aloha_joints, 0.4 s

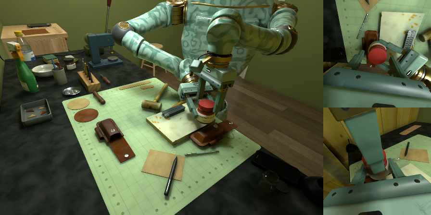R joints 91 39 -109 118 6 -65 -63, 591 -70 89, 85 40 -34, 43 -90 1, 60. L joints 94 -12 -64 48 109 -128 -134, 594 -68 135, 0 -1 -100, -81 -59 0, 72. Torso joints 206. Camera 1078 -140 421, -82 -13 -56, -17 98 3
[1.645, -0.214, -1.124, 0.830, 1.905, -2.234, -2.331, 0.66, 1.592, 0.683, -1.909, 2.053, 0.104, -1.133, -1.097, 0.54, 0.206]

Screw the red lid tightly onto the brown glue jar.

[1.687, -0.216, -1.113, 0.827, 1.966, -2.288, -2.293, 0.66, 1.592, 0.683, -1.908, 2.055, 0.104, -1.136, -1.096, 0.45, 0.206]
